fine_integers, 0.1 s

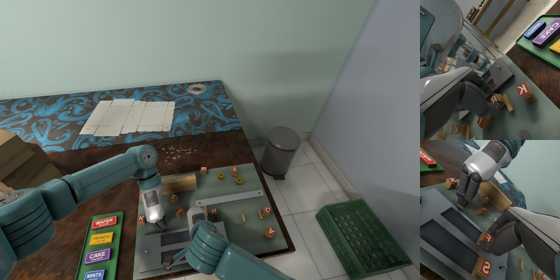R 351 -14 796, 0 0 -100, 100 0 0, 9, tips 16 30 124, 16 63 125, 7 45 63. L 404 90 796, 1 -13 -99, 99 12 0, 13, tips 15 -27 124, 15 -67 125, 7 -43 74. Base. Camera 129 -14 1420, 69 -12 -72, -18 -98 0
35077,-1390,79580,-22177,-22236,-51,922,1625,2962,12449,1554,6299,12534,685,4468,6277,40354,8963,79615,20176,22723,-1390,1331,1498,-2699,12415,1510,-6712,12549,661,-4348,7396,0,0,0

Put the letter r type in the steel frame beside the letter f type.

35105,-1403,79565,-22184,-22234,-55,1128,1625,2762,12449,1554,6499,12534,680,4474,6359,40355,8951,78817,20126,22691,-1472,695,1598,-3399,12315,1610,-6012,12449,661,-4348,7196,-17,-1,0
